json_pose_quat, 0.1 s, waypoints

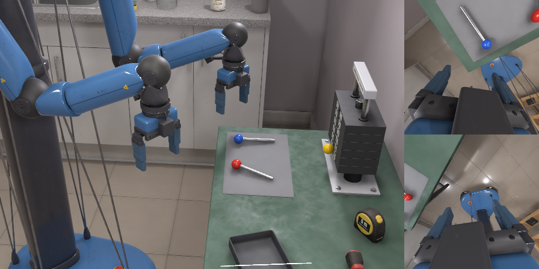R 459 57 1009, 0 0 -100, 0 -100 0, 94. L 330 461 953, 0 0 -100, 0 -100 0, 94. Base. Camera 1287 -598 1716, -61 59 -52, 70 72 0
{"right": {"position": [0.459, 0.057, 1.009], "rotation": [0.001, 1.000, 0.000, -0.001], "gripper": 0.094}, "left": {"position": [0.330, 0.461, 0.953], "rotation": [0.000, 1.000, 0.000, -0.001], "gripper": 0.094}, "base": [0.000, 0.000, 0.000]}

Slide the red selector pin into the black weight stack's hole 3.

{"right": {"position": [0.457, 0.056, 1.009], "rotation": [0.000, 1.000, 0.000, 0.000]}, "left": {"position": [0.329, 0.460, 0.954], "rotation": [0.000, 1.000, 0.000, 0.000]}, "base": [0.021, 0.012, 0.000]}
